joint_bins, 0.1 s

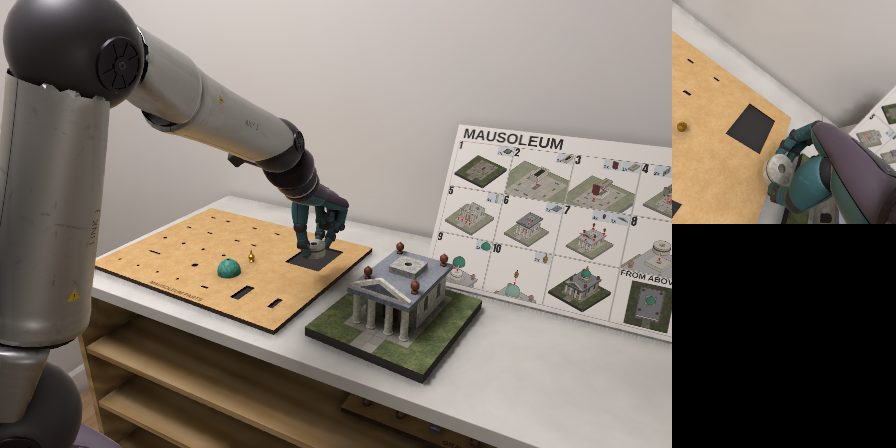R joints 34 19 37 101 -25 28 19, 581 -9 87, 0 0 -100, 100 -4 0, 33, tips 15 22 124, 24 71 126, 6 70 125, -10 43 56, -22 42 51. Torso joints 520. Base. Camera -121 -458 486, 79 46 -40, 50 -86 0

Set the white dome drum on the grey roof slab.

140 130 132 122 137 133 113 49 128 128 128 128 128 128 128 128 128 128 128 128 128 128 128 128 128 128 128
